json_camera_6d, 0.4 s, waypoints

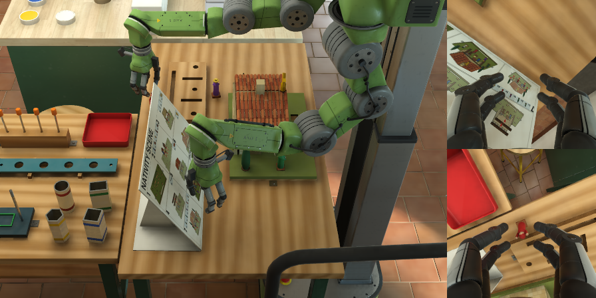R -260 -209 1990, -1 70 72, 37 -67 65, 42, tips 18 -29 147, 18 29 147, -18 29 147, -18 -28 146. L -49 134 1631, 0 70 71, 58 58 -57, 60, tips 19 38 147, 18 -38 147, -18 -38 146, -18 37 146. Base. Camera 1383, 1 -70 -71
{"right": {"position": [-0.260, -0.209, 1.990], "rotation": [-0.930, -0.268, 0.252, 0.368, -0.665, 0.650], "gripper": 0.042, "thumb": [0.018, -0.029, 0.147], "index": [0.018, 0.029, 0.147], "middle": [-0.018, 0.029, 0.147], "ring": [-0.018, -0.028, 0.146]}, "left": {"position": [-0.049, 0.134, 1.631], "rotation": [0.818, -0.407, 0.407, 0.576, 0.582, -0.575], "gripper": 0.060, "thumb": [0.019, 0.038, 0.147], "index": [0.018, -0.038, 0.147], "middle": [-0.018, -0.038, 0.146], "ring": [-0.018, 0.037, 0.146]}, "base": [0.000, 0.000, 0.000]}

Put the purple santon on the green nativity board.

{"right": {"position": [-0.262, -0.173, 2.030], "rotation": [-0.933, -0.259, 0.249, 0.359, -0.662, 0.657], "gripper": 0.042, "thumb": [0.018, -0.029, 0.147], "index": [0.018, 0.029, 0.147], "middle": [-0.018, 0.028, 0.147], "ring": [-0.018, -0.029, 0.146]}, "left": {"position": [-0.049, 0.134, 1.631], "rotation": [0.818, -0.408, 0.406, 0.576, 0.581, -0.575], "gripper": 0.060, "thumb": [0.019, 0.039, 0.147], "index": [0.018, -0.038, 0.147], "middle": [-0.018, -0.037, 0.146], "ring": [-0.018, 0.037, 0.146]}, "base": [0.000, 0.000, 0.000]}
